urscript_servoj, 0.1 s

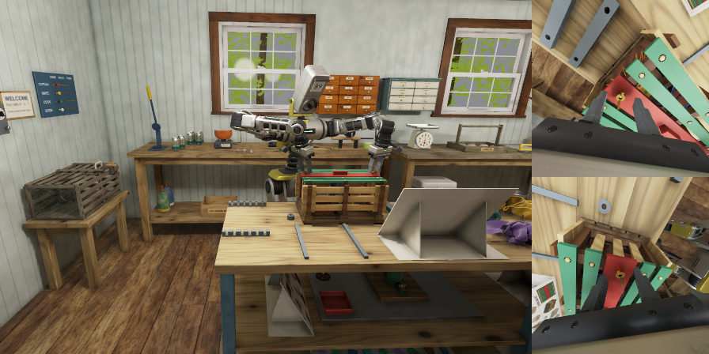R joints 116 52 -111 106 -63 76 130, 419 -182 1051, -4 26 -96, -99 -15 0, 46. L joints 105 17 -107 56 -64 96 46, 537 129 1053, -18 -3 -98, 16 -99 0, 46. Torso joints 434. Base. Camera 1565 -887 1403, -88 38 -28, 40 92 1
servoj([2.0241, 0.9098, -1.9337, 1.8498, -1.0985, 1.3271, 2.2640]) # right
rq_move(149) # right
servoj([1.8398, 0.2982, -1.8611, 0.9768, -1.1123, 1.6708, 0.8000]) # left
rq_move(148) # left
set_torso([0.434])
set_base([0.000, 0.000, 0.0000])

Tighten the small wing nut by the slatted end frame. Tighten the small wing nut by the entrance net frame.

servoj([2.0127, 0.8961, -1.9207, 1.8330, -1.0943, 1.3518, 2.1738]) # right
rq_move(148) # right
servoj([1.8423, 0.3044, -1.8596, 0.9967, -1.1256, 1.6610, 0.7685]) # left
set_base([0.000, 0.000, -0.0001])
